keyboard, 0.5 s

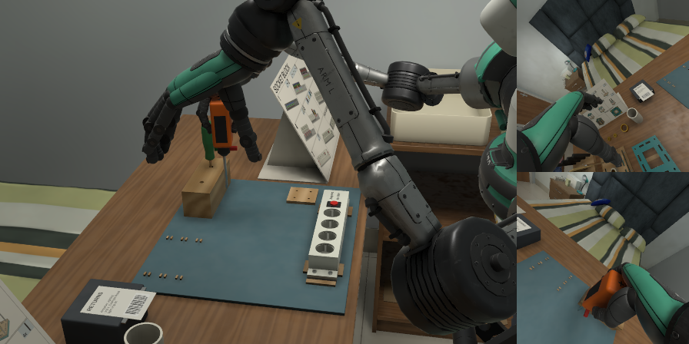R -99 526 1257, -4 100 -9, -100 -3 7, 36, tips 14 20 124, 22 71 125, 6 71 126, -11 43 56, -22 42 51. L -73 313 678, 0 100 1, 98 1 -20, 96, tips 15 12 123, 21 -106 124, 4 -106 125, -13 -107 122, -28 -104 102. Base. Camera 775, -1 45 89, 100 3 0

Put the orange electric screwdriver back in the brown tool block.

R> a54 f2 w59 e4 x15
